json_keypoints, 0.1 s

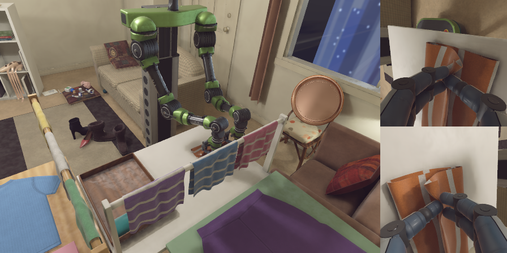R 546 -76 61, -59 0 -80, -80 8 59, 0, tips 0 -10 145, 12 4 147, -12 5 147. L 547 97 60, -59 0 -80, 80 0 -59, 0, tips 0 9 145, 12 -1 146, -12 -3 147. Base. Camera 1311 -816 1004, -63 50 -59, 60 80 5
{"right": {"points": [616.8, -76.5, 157.2, 553.6, -77.3, 54.7, 537.6, -75.7, 66.5], "thumb": [0.0, -10.3, 145.0], "index": [11.5, 3.5, 146.8], "middle": [-11.5, 5.1, 147.4]}, "left": {"points": [618.2, 96.4, 156.4, 555.0, 96.5, 53.9, 538.9, 96.5, 65.8], "thumb": [0.0, 8.9, 145.1], "index": [11.5, -1.4, 146.1], "middle": [-11.5, -2.5, 147.1]}, "base": [0.0, 0.0, 0.000]}

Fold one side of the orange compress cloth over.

{"right": {"points": [635.3, -77.5, 141.9, 569.4, -78.5, 41.1, 553.7, -76.9, 53.3], "thumb": [0.0, 11.3, 133.8], "index": [11.5, -14.5, 137.3], "middle": [-11.5, -13.2, 138.1]}, "left": {"points": [637.0, 96.6, 141.0, 571.1, 96.4, 40.2, 555.3, 96.4, 52.5], "thumb": [0.0, -12.5, 133.4], "index": [11.5, 13.5, 137.4], "middle": [-11.5, 15.3, 137.7]}, "base": [-0.1, -0.2, 0.000]}
